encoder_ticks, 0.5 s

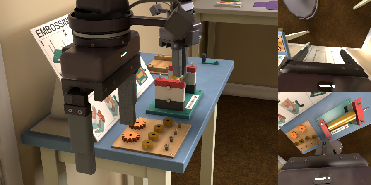R joints 109 29 -118 98 -69 13 0, 495 -129 131, 1 0 -100, -38 -92 0, 10. L joints -19 125 12 105 -71 29 120, 433 420 243, 0 0 -100, 0 100 0, 110. Torso joints 729. Base. Camera 239 812 484, 34 -86 -39, -93 -35 -2
3285,2376,707,3161,1263,2199,2048,10,1835,3473,2190,3244,1242,2381,3412,110,729,0,0,2048

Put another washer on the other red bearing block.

3292,2406,698,3160,1258,2204,2015,7,1836,3472,2189,3244,1241,2381,3412,110,728,0,0,2048
